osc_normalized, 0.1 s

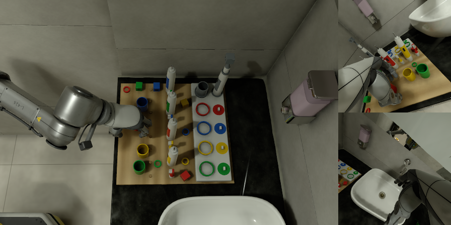R 619 61 388, 0 0 -100, 100 0 0, 104, tips 9 -10 133, 25 112 135, 7 113 135, -11 113 131. L 549 429 73, 0 0 -100, -98 -19 0, 45, tips 14 -20 134, 25 -81 135, 6 -81 135, -11 -44 71. Camera 622 135 926, 4 39 -92, 100 0 5

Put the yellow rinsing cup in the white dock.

[0.000, 0.000, 0.000, 0.000, 0.000, 0.000, -1.00, 0.000, 0.000, 0.000, 0.000, 0.000, 0.000, 0.000, 0.000, 0.000, 0.000, 0.000, 0.000, 0.019, -0.018, 0.019, 0.000, 0.000, 0.000, 0.13, 0.000, 0.000, 0.000, 0.000, 0.000, 0.000, 0.000, 0.000, 0.000, 0.000, 0.000, 0.000]
